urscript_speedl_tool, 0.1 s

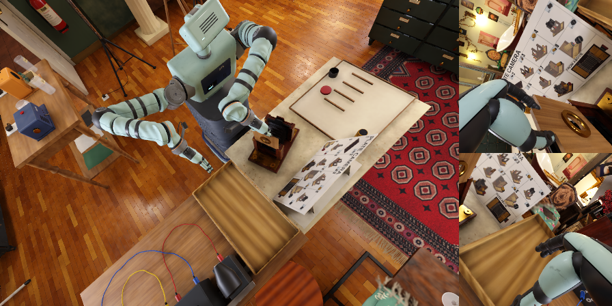R -267 746 306, 0 100 0, 77 0 -63, 81, tips 13 -10 103, 18 89 104, 3 90 105. L -6 755 426, 18 95 27, -84 1 54, 22, tips 13 -16 104, 13 -63 105, 5 -38 52. Base. Camera 1037, -18 89 41, 98 20 0

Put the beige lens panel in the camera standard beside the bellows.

speedl(in_tool([0.000, 0.000, 0.000, 0.00, 0.00, 0.00]), a=5) # right
rq_move(0) # right
set_thumb([0.000, 0.000, 0.000]) # right
set_index([0.000, 0.000, 0.000]) # right
set_middle([0.000, 0.000, 0.000]) # right
speedl(in_tool([0.034, 0.000, 0.147, 0.00, 0.00, 0.00]), a=5) # left
rq_move(234) # left
set_thumb([0.000, 0.000, 0.000]) # left
set_index([0.000, 0.000, 0.000]) # left
set_middle([0.000, 0.000, 0.000]) # left
set_base([0.000, 0.000, 0.00])
